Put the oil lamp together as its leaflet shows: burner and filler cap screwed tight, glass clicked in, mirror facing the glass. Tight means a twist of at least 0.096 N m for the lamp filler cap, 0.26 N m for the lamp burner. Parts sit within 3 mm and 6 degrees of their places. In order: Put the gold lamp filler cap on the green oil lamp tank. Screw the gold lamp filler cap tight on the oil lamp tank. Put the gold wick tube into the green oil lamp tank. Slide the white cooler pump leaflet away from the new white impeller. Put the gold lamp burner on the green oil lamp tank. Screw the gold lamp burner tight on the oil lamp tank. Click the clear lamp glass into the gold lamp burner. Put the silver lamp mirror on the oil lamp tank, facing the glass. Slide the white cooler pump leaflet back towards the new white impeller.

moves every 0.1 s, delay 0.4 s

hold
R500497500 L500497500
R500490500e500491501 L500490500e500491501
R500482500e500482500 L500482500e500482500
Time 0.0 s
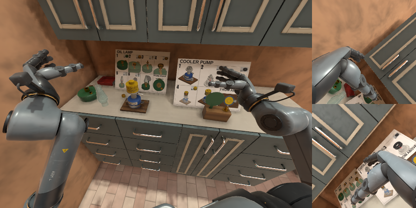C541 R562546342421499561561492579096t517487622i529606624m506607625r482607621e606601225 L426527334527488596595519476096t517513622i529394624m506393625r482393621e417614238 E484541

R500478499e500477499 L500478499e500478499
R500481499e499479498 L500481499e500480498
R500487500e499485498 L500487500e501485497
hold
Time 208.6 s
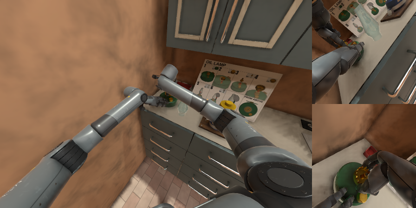C541 R524607404499600500545501589049t515514624i527579625m506580625r487541559e572579315 L501623375511599509417514445029t558397574i534355595m506347601r478356597e433584281 E483541

hold
R500501502t505533492i499483497m500483495 L498517498
Lm499528522
Rt504534491i499482497 Lm499528522
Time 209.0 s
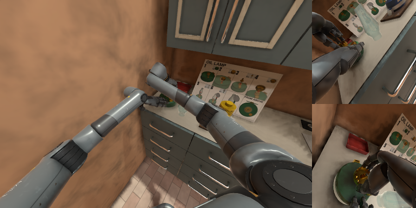C541 R524607404500600501584500554049t515514623i527579625m506580625r487542557e557577319 L501623374511599509417514446029t558397574i534355595m506347601r478356597e433584281 E483541

R500500503 Lm499528522
L497517498m499528522
Lm499528521
Lm499528521
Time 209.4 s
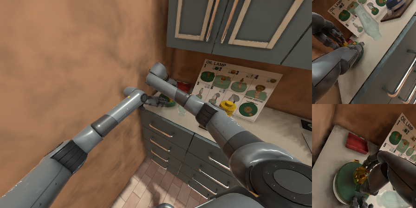C541 R524607404500600500584500554049t517514624i527580625m506579625r486542556e557576319 L501623375511599509417514446029t558397574i534355595m506347601r478356597e433584281 E483541

Lm499528521
Rt502521497i499489499m500489498 Lm499528521
R500500502500499500500t500504500i500498500m500498500
R500500502500496500500t500499500i500501500m500501500 Lm499527521
R501501502500490500500t500499500i500501500m500501500
R501501502500480500500t500499500i500502500m500502500
R500503502500464500500t500498500i500502500m500502500 Lm499527522
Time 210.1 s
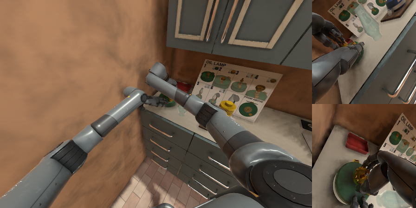C541 R524607404500600500584500554049t517514623i527580625m506579625r486542556e556576319 L501623375511599509417514446029t558397574i534355595m506347601r478356597e433584281 E483541

R501503502499453500500t500493500i501507500m500507500r500499503e547504487 Lm499527522
R502503501499449500500r500498506 Lm499527522
R501503501499447500500t500497500i500503500m500503500r500498508 Lm499528522
R500503501499447500500 Lm499528522
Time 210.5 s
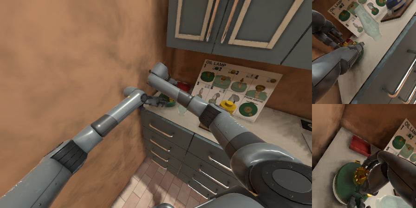C541 R524607404500600500574500567054t517511624i527582625m506582625r486542556e562578318 L501623375511599509417514446029t558397574i534355595m506347601r478356597e433584281 E483541

R501503502500448500500r500500504 Lm499528522
R502503502500448501500t500501500 Lm499528522
R502503503499448501500t500501500r500500502 Lm499528522
R501502503499448501500 Lm499528522
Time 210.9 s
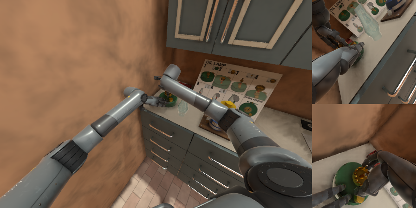C541 R524607404501600500511500599066t517505624i527588625m506588625r487540562e580578312 L501623375511599509417514445029t558397574i534355595m506347601r478356597e433584281 E483541

R501502503499448501500 Lm499528522
R501502504498449500500 Lm499528522
R500502503498456500500 Lm499528522
R499502501499474501500 Lm499528522
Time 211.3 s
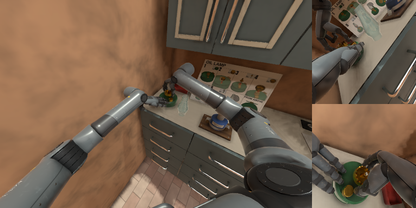C541 R524607403501600500438500579065t517506624i527587625m506587625r487540566e587574311 L501623375511599509417514445029t558397574i534355595m506347601r478356597e433584281 E483541

Lm499528522
R501502502500499500500 Lm499528522
Lm499528522
Lm499528522
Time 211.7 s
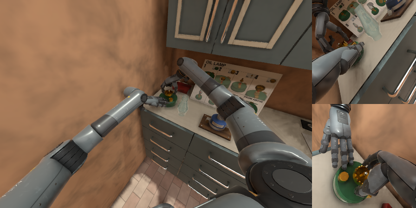C541 R525607404500600500402500518064t517506624i527587625m506587625r487540567e574567319 L501623375511599509417514445029t558397574i534355595m506347601r478356597e433584281 E483541

Lm499528522
Lm499528522
R501503503 Lm499528522
R501504503 Lm499528522
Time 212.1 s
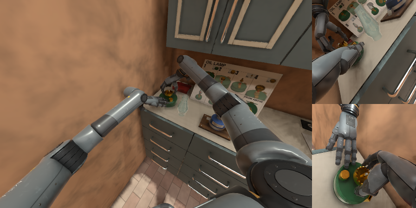C541 R524607404500600501400500510064t517506624i527587625m506587625r487540567e571566320 L500623375511599509417514445029t558397574i534355595m506347601r478356597e433584281 E483541

Lm499528522
Lm499528522
Lm499528522
Lm499528522
